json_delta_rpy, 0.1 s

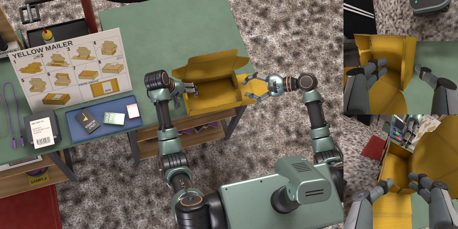R 553 -132 949, 27 85 -46, 84 2 54, 32, tips 0 -24 145, 12 24 146, -12 25 146. L 583 112 923, -1 -52 -85, 2 85 -52, 60, tips 0 39 145, 12 -37 147, -12 -38 147. Base. Camera -49 377 2583, 32 -11 -94, -22 -97 4

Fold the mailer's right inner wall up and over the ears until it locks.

{"right": {"position": {"x": -8.6, "y": -16.5, "z": -5.6}, "rotation": {"roll": -3.2, "pitch": -4.7, "yaw": 0.8}, "grip": 0.27}, "left": {"position": {"x": 0.2, "y": 3.4, "z": 12.5}, "rotation": {"roll": -2.0, "pitch": 0.6, "yaw": 0.9}, "grip": 0.50}}
